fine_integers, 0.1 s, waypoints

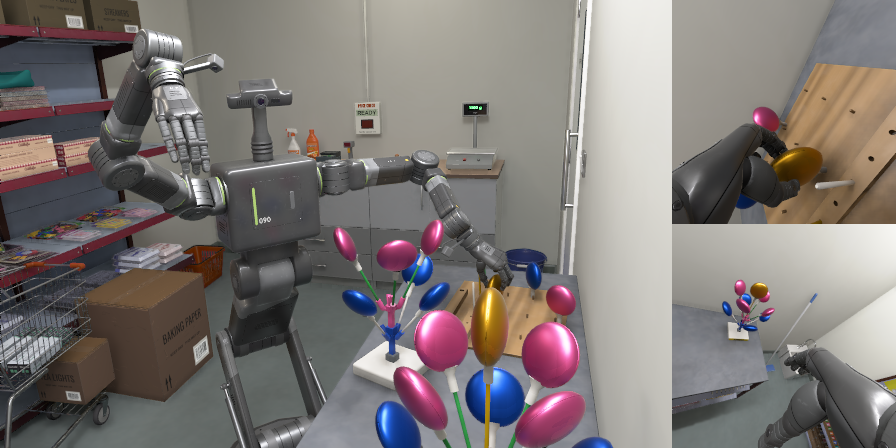R 518 -321 1409, -1 0 -100, 100 0 -1, 96, tips 15 -12 123, 21 106 124, 4 106 125, -13 107 122, -28 104 102. L 383 554 911, -13 31 -94, -92 -38 0, 33, tips 17 -24 125, 21 -73 126, 4 -71 126, -10 -40 66, -21 -39 60. Base. Camera 1467 -534 1547, -85 44 -28, 47 88 -6
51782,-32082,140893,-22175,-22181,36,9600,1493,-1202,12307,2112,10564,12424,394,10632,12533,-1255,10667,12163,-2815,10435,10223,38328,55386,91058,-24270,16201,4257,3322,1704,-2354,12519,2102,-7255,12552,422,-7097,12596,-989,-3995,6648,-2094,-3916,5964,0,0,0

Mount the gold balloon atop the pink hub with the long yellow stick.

51790,-32102,140886,-22198,-22198,20,9600,1492,-1200,12307,2112,10562,12425,393,10631,12533,-1256,10666,12164,-2816,10434,10224,38347,55394,92254,-24253,16236,4276,1774,1694,-3773,12237,2087,-6788,12472,477,-6454,12341,-996,-4000,6667,-2122,-3915,5792,45,33,-7
